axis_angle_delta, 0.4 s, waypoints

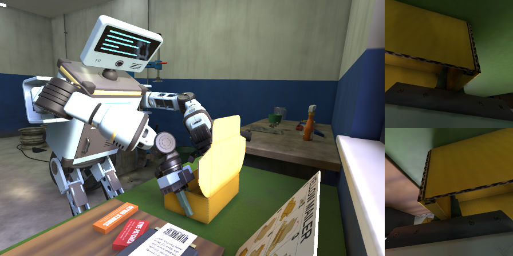R 720 -175 32, 54 0 -84, 1 100 0, 9. L 723 55 32, 54 -1 -84, 1 100 0, 9. Base. Camera 1008 -647 375, -52 84 -18, 84 54 5

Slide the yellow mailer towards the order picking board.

right position: 1.5 -1.4 -0.8; rotation: 0.06 -0.82 -0.57 0.9; gripper: 3.0
left position: 1.5 -1.3 -0.8; gripper: 3.0
base: 0.0 0.0 0.0
